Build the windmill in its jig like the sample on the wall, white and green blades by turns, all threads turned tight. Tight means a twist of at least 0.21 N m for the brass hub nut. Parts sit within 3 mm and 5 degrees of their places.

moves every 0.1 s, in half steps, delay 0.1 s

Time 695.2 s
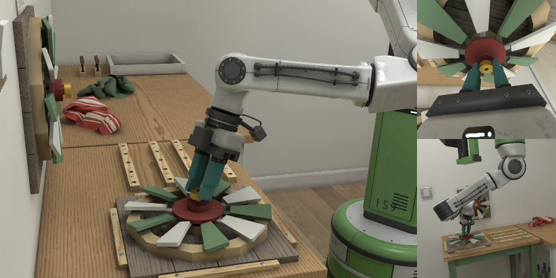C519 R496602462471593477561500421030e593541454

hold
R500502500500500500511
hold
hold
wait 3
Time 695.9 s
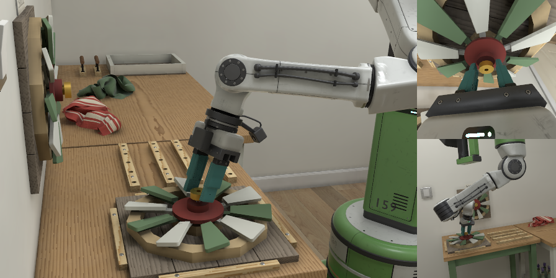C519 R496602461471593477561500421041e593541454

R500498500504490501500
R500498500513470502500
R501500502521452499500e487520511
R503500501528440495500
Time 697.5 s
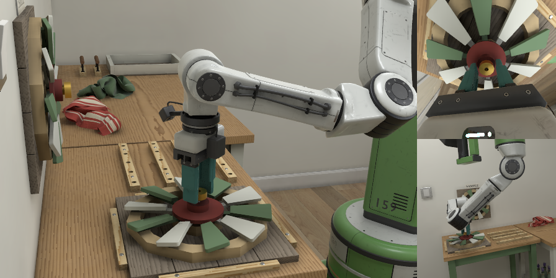C519 R496602462500600500544500590041e578558467

R500498500500460500500
R500498500500482500500
hold
R500500500
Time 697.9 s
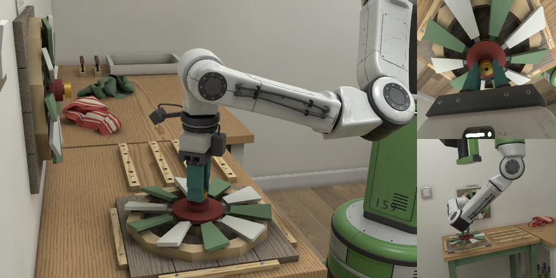C519 R496602462500600500527500596029e578559468

hold
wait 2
R500500500500530500500
R500500500500564500500
R500500500498590501500e507472477
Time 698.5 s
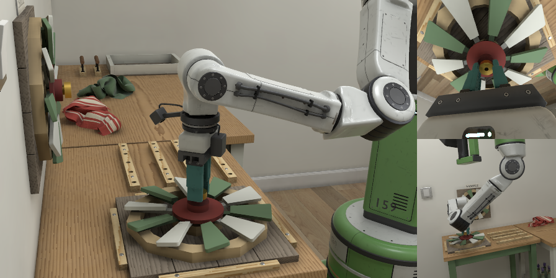C519 R496602462500600500541500591029e578558467

R500500500498606501500
R500500500500612500500
R500500500498614501500e504464473
R500500500498614501500
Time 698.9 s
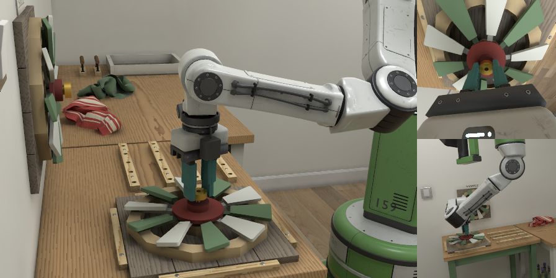C519 R496602462500600501589500546029e579553463

R500500500500614500500
R500500500500616500500e501466478
R500500500498616501500
R500500500498614501500
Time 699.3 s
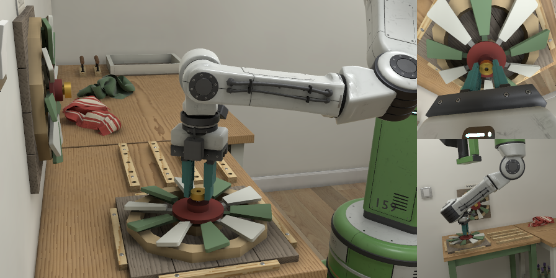C519 R496602462500600500593500464029e579545458

R500500500500614500500e499468484
R500500500500616500500
R500500500501616502500
R500500500501614502500e497470486
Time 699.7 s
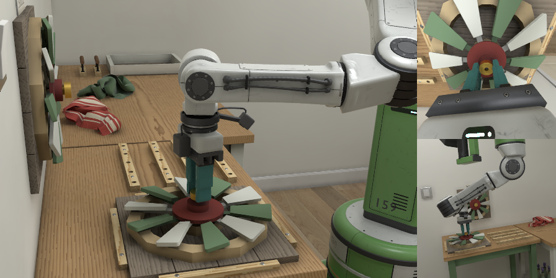C519 R496602462500600500524500403029e578537453

R500500500500614500500
R498500501500614500500
R498500501500614500500e495474491
R500500500500616500500
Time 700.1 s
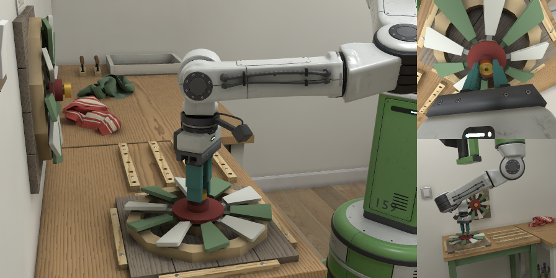C519 R496602462500600500444500417029e577531451

R500500500500616500500
R500500500500614500500e496478493
R501500502500614500500
R501500502500616500500
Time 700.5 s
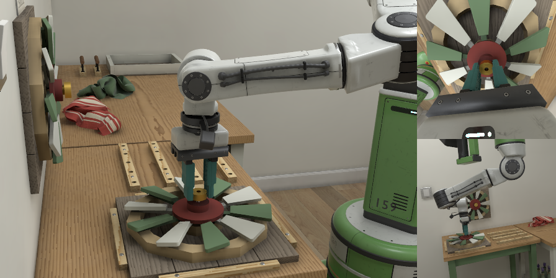C519 R496602462500600500401500488029e576527450

R501500502500616500500e494480496
R501500502500614500500
R501500502500612500510
R501500502500598500500e494482496
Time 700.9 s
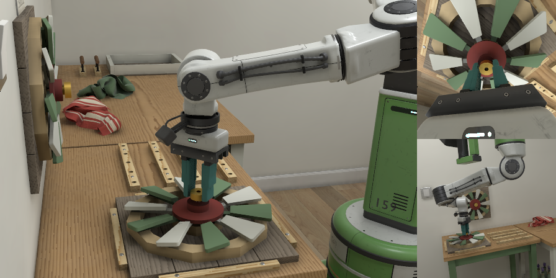C519 R496602462500600500425500566029e575523449

R501500502500578500500
R501500502500546500500
hold
R500500500500502500500
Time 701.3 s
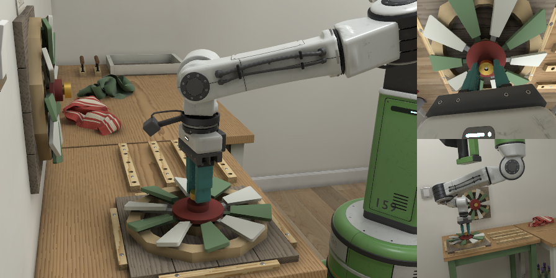C519 R496602462500600500464500593039e575521448

hold
hold
hold
R500498500500468500500
R500498500500432500500
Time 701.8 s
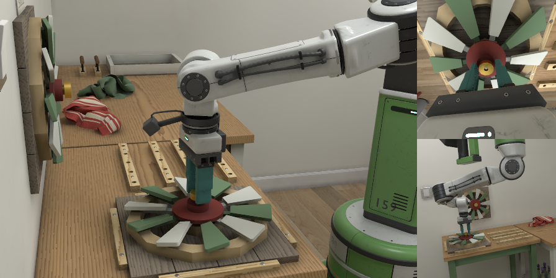C519 R496602462500600500456500590039e575521448

R500500500500404500500e505512503
R499500498500390500500
R500500500500382500500
R500500500500378500500e506518504
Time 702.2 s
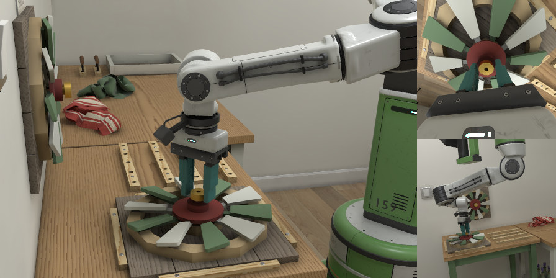C519 R496603462500600500406500533039e576525449

R500498500500378500500
R500500500500380500500
R500500500500380500500e504522507
R500500500500378500500
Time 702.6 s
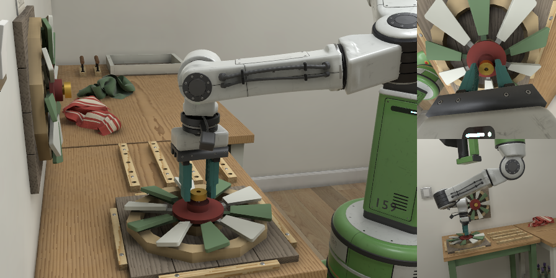C519 R496603462500600500415500447039e577530451

R500498500500378500500e504522507
R501500502500380500500
R500498500500380500500e503524509
R500500500502378499500
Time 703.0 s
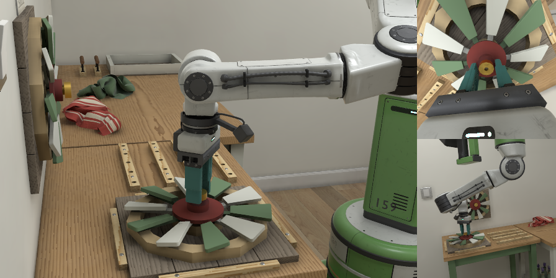C519 R496602462500600500488500401039e578535453

R500500500502378499500
R500500500500380500500e503528514
R500500500500380500500
R500500500500378500500e501528515
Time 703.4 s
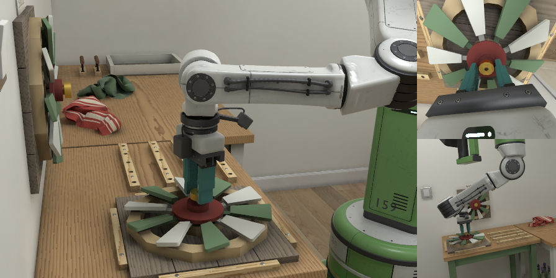C519 R496602462499600500570500429039e579542456

R501500502500378500500
R500498500500380500500
R500500500500380500500e499534522
R500500500500380500500
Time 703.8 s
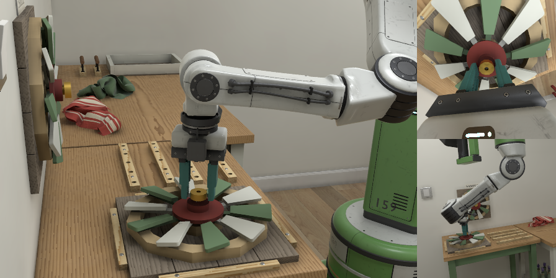C519 R496602462500600500600500499039e579547459

R500498500500380500500e497532522
R500500500500382500461
R500500500500396500500
R501500502500416500500e496522518
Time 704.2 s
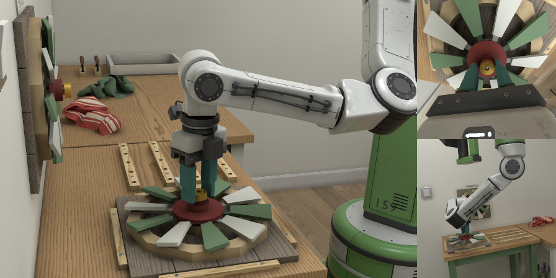C519 R496603462500600500559500581039e578556465

R500498500500452500500
hold
R500500500500498500500
hold
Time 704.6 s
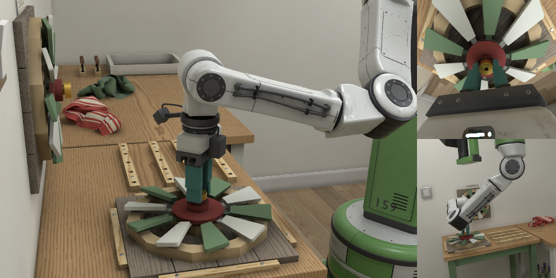C519 R496602462500600500540500592029e578558466

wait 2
R500500500500530500500
R500500500500564500500
R500500500500588500500e503472478
R500500500500604500500
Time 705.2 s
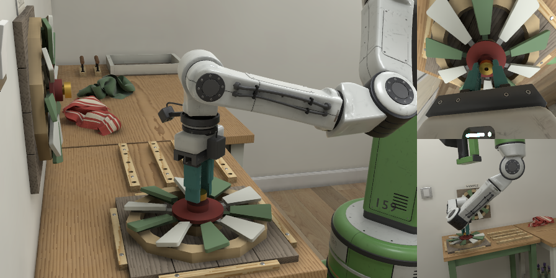C519 R496602462500600500566500575029e579554464

R500500500500610500500e502464474
R500500500500612500500
R500500500500612500500
R500500500500612500500e501466478
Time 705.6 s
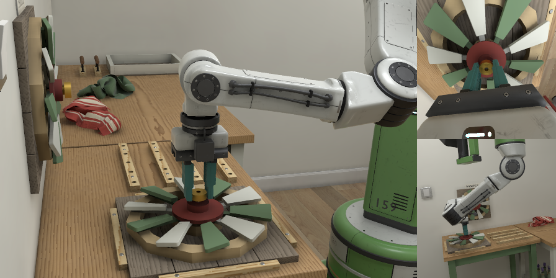C519 R496603462500600500599500515029e579549460

R500500500500612500500
R500500500500612500500
R500500500500614500500e499470484
R500500500500614500500
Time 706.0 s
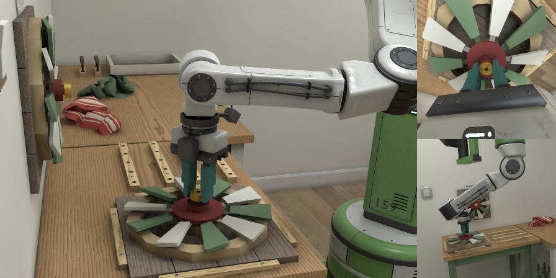C519 R496603462500600500578500437029e579542456

R500500500500612500500e497470486
R500500500500612500500
R500500500500612500500
R500500500500612500500e496472489
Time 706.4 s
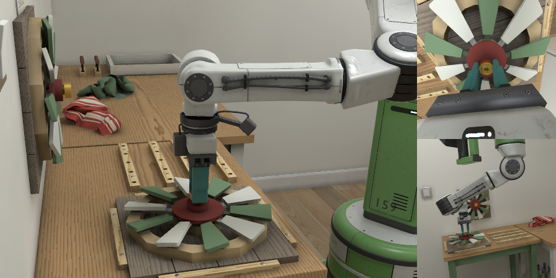C519 R496603462500600500495500400029e578535453

R500500500500612500500
R500500500500612500500
R500500500500612500500e496476493
R500500500500614500500
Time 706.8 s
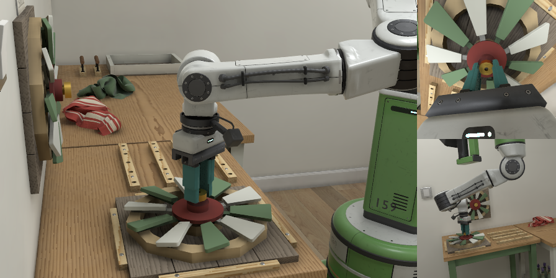C519 R496603462500600500423500436029e577530451

R500500500500614500500
R500500500500612500500e496478493
R499500498500612500500
R499500498500612500500
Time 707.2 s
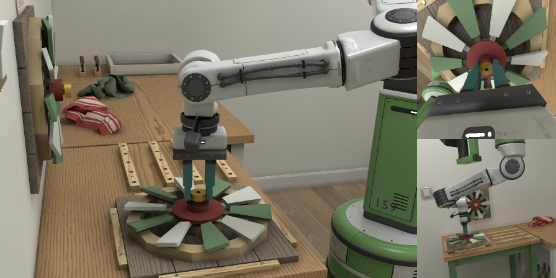C519 R496603462500600500401500514029e576525449

R499500498500612500500e494482496
R499500498500610500510
R499500498500596500500
R499500498500576500500e493486498
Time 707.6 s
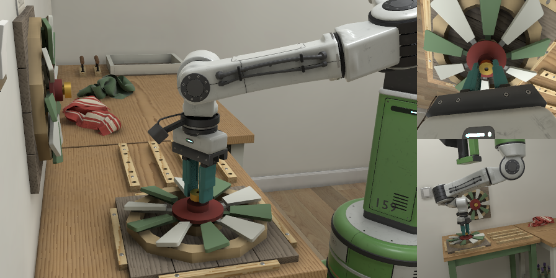C519 R496603462500600500441500581029e575522449

R499500498500546500500
hold
hold
hold
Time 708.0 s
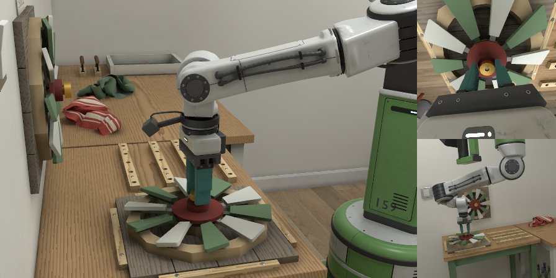C519 R496603461500600500466500594039e574521448

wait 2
R501500502500468500500
R501500502500432500500
R500500500500404500500
R500498500500388500500e503514503
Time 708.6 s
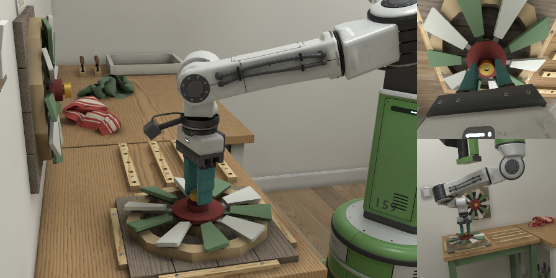C519 R496603462500600500445500583039e575522449

R500498500500382500500
R500500500500380500500e503514503
R500500500500378500500
R500498500500378500500
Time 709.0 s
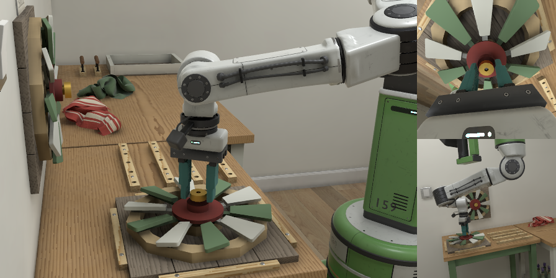C519 R496603462500600500400500502039e576527450

R501500502500380500500
R501500502500380500500e503522508
R500500500500378500500
R500500500500378500500e503522508
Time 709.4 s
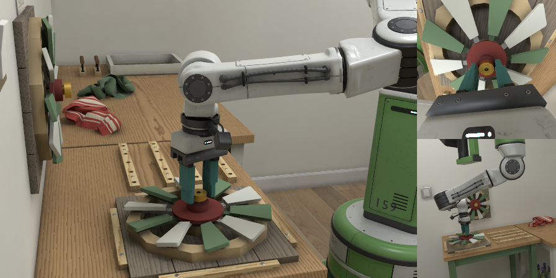C519 R496603462500600500435500424039e578532451

R500500500500380500500
R500498500500380500500
R500498500502378499500e502526512
R501500502502378499500
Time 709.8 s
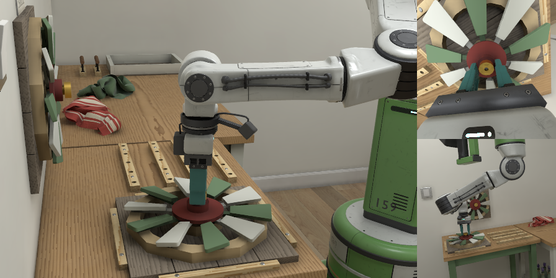C519 R496603462500600500508500400039e578537453

R501500502500380500500
R501500502500380500500e501530516
R498500501500380500500
R498500501500378500500
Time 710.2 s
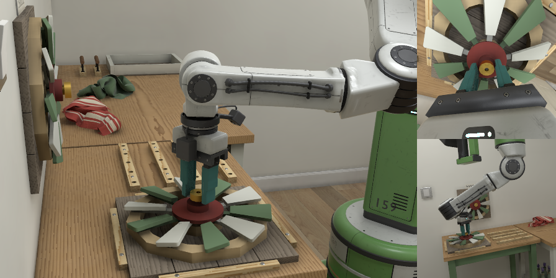C519 R496603462500600500589500454039e579544457

R500500500500378500500e498534520
R500498500500380500500
R500498500500380500500e497532522
R501500502500382500461
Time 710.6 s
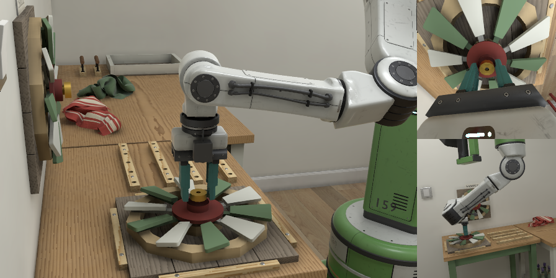C519 R496603462500600500592500540039e579552462

R500500500500396500500
R500500500500418500500e498522518
R500500500500452500500
hold
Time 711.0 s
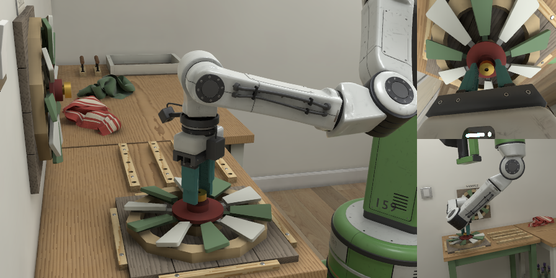C519 R496603462500600500545500589032e578557466

hold
hold
hold
hold
R500500500500532500500
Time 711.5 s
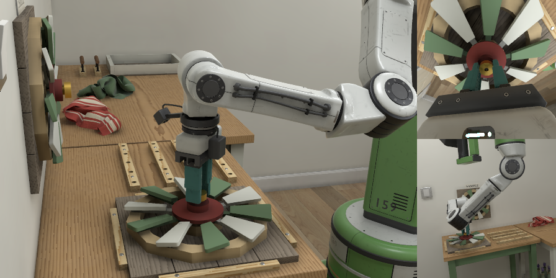C519 R496603462500600500542500591029e578557466

R500500500500568500500
R500500500500594500500e502468476
R500500500500610500500
R500500500498620501500
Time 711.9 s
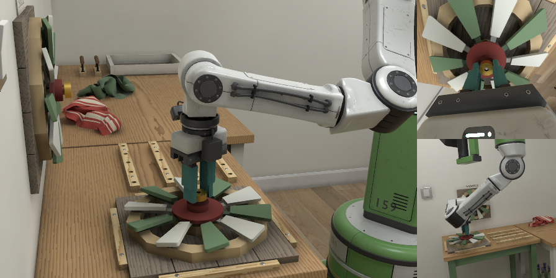C519 R496603462500600501588500547029e579552462

R500500500498622501500e502462474
R500500500498622501500
R498500501498620501500
R498500501498620501500e497466480
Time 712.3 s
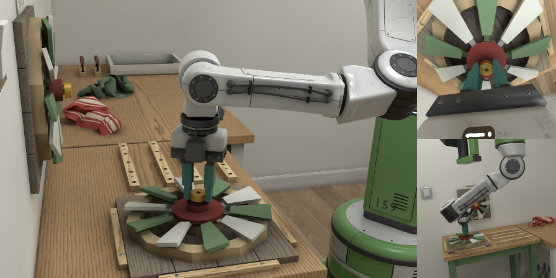C519 R496603462500600500592500461029e579544457

R498500501500622500500
R498500501500622500500
R498500501499622503500e497468486
R498500501501622502500
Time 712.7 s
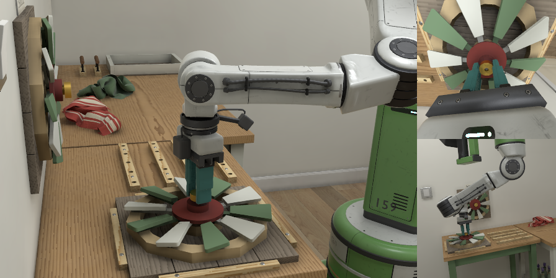C519 R496603462500600500538500407029e578539454

R498500501501620502500
R498500501501620502500e496474489
R498500501501622502500
R498500501501622502500
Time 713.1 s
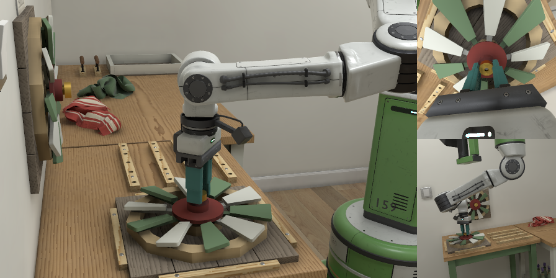C519 R496603462500600500442500419029e577531451

R499500503500622500500e493474492
R499500503500622500500
R499500503500622500500
R499500503500620500500e492476494
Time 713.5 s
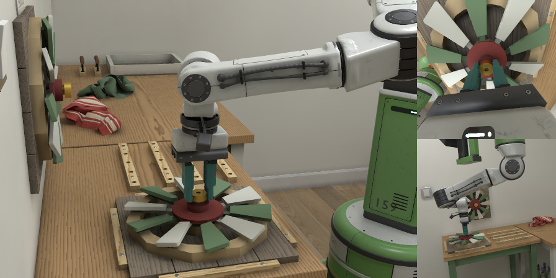C519 R496603462500600500400500495029e576527450

R499500503500620500500
R499500503500622500500
R499500503500620500510e492482496
R499500503500604500500
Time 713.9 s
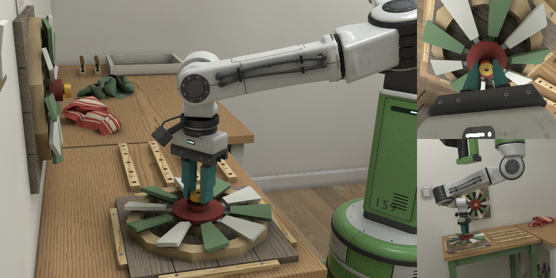C519 R496603462500600500433500574029e575522449

R501500502500582500500
R501500502500548500500
R500500500500518500500
hold
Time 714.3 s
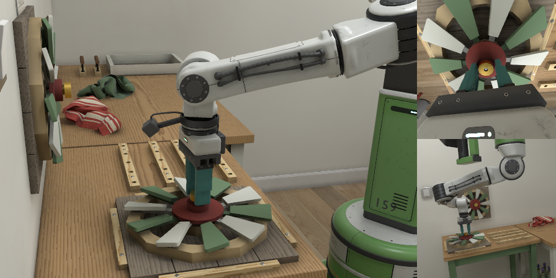C519 R496603462500600500466500594039e574521448

hold
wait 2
R501498502500468500500
R501498502500432500500e503506501
R500500500500404500500
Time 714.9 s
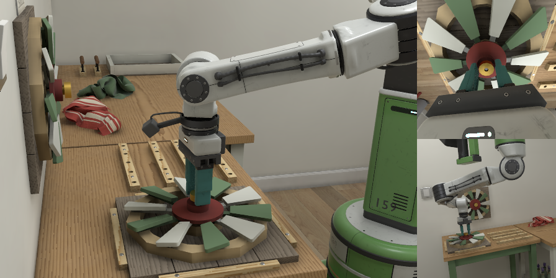C519 R496603462500600500458500591039e575521449

R499500498500388500500e503514503
R500500500500382500500
R500498500500380500500
R500500500500378500500e506518504
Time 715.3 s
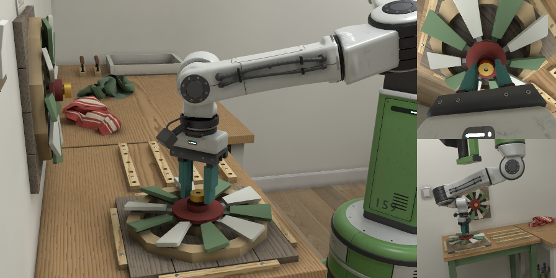C519 R496603462500600500403500525039e576526450

R500500500500378500500
R500500500500380500500
R500498500500380500500e504520507
R500500500500380500500
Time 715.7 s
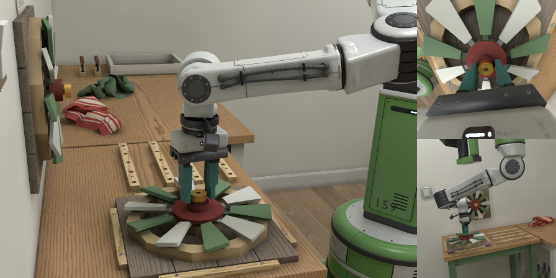C519 R496603462500600500420500440039e577530451

R500500500500378500500
R502500499500378500500e505524509
R502498499500380500500
R500498500500380500500
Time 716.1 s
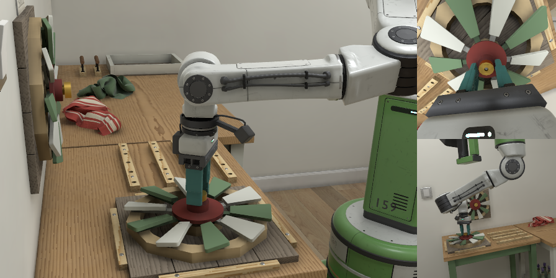C519 R496603462500600500497500400039e578536453

R501502502502378499500e502528512
R500500500500378500500
R500498500500380500500
R500500500500380500500e502534518
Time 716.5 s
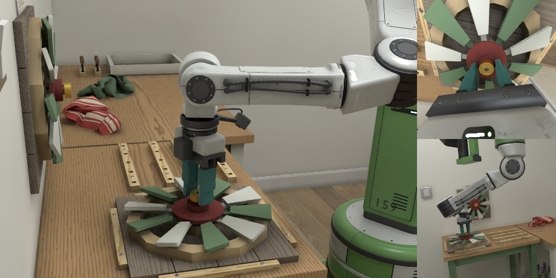C519 R496603462500600500576500435039e579542456

R500500500500378500500
R500498500500378500500e500530519
R501500502500380500500
R500500500500380500500
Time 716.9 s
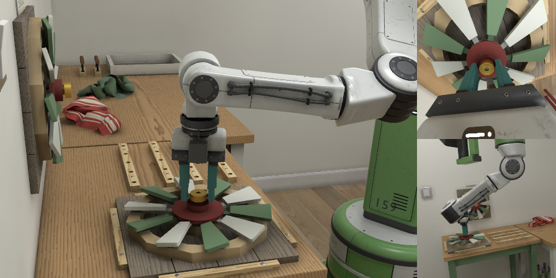C519 R496603462500600500598500519039e579549460

R500500500500382500461e497532522
R500498500500396500500
R500500500500418500500
R499500503500452500500
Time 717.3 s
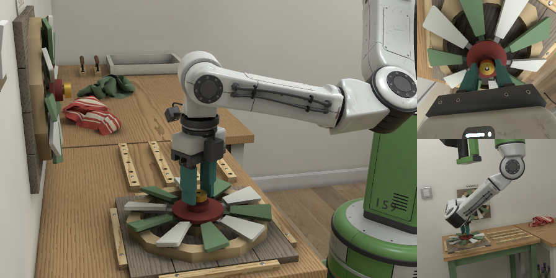C519 R496603461500600500561500579039e579555464

hold
hold
R499498498
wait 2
R497498499498532501500e502486489
